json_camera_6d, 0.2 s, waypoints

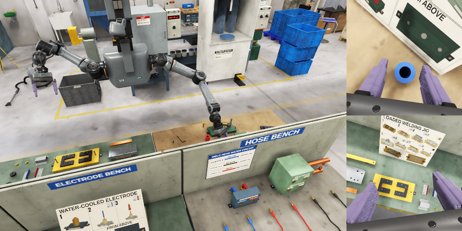R -768 -133 1215, 18 98 5, -78 17 -60, 94. L 413 205 1597, 42 89 18, -72 45 -53, 56. Base. Camera 2072, -3 -78 -62
{"right": {"position": [-0.768, -0.133, 1.215], "rotation": [0.601, -0.066, -0.796, -0.779, 0.173, -0.603], "gripper": 0.094}, "left": {"position": [0.413, 0.205, 1.597], "rotation": [0.554, -0.096, -0.827, -0.717, 0.449, -0.533], "gripper": 0.056}, "base": [0.000, 0.000, 0.000]}

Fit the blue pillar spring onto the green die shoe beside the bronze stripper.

{"right": {"position": [-0.769, -0.133, 1.215], "rotation": [0.601, -0.066, -0.796, -0.779, 0.173, -0.602], "gripper": 0.094}, "left": {"position": [0.414, 0.204, 1.596], "rotation": [0.554, -0.097, -0.827, -0.717, 0.449, -0.533], "gripper": 0.013}, "base": [0.000, 0.000, 0.000]}
